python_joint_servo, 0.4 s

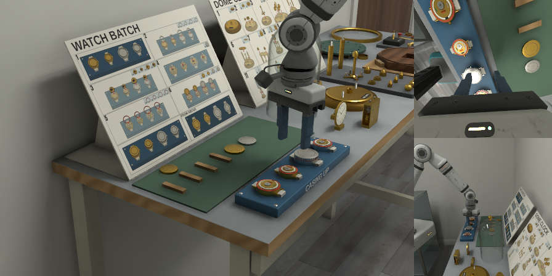R joints -35 29 117 0 35 123, 440 269 67, 0 0 -100, 100 5 0, 52. Torso joints 530. Camera -326 1073 565, 73 -55 -41, -61 -80 -1
arm.servo_j([-0.616, 0.501, 2.035, -0.002, 0.612, 2.140])
arm.gripper.move(0.052)
torso.move(0.530)

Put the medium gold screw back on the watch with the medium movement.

arm.servo_j([-0.588, 0.603, 1.842, -0.002, 0.704, 1.183])
